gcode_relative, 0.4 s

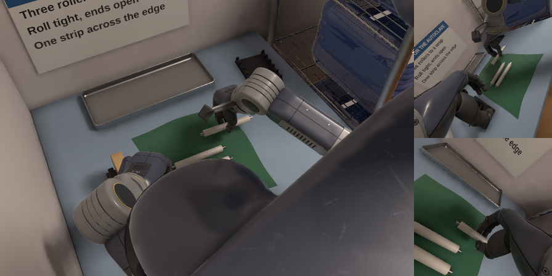R 510 -39 893, 1 -1 -100, 100 -4 1, 12, tips 15 33 124, 24 60 125, 6 60 125, -10 42 56, -22 42 51. L 365 183 973, 15 -10 -98, -80 57 -18, 40, tips 15 -19 124, 23 -74 125, 6 -74 125, -10 -40 66, -22 -39 59. Base. Camera -54 265 1643, 57 -25 -78, -44 -90 -3

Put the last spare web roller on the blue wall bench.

T1 G91 G1 X-68.0 Y63.1 Z-5.1 A0.2 B0.1 C1.0 S0.0
T2 G91 G1 X0.0 Y0.0 Z0.0 A0.0 B0.0 C0.0 S39.9
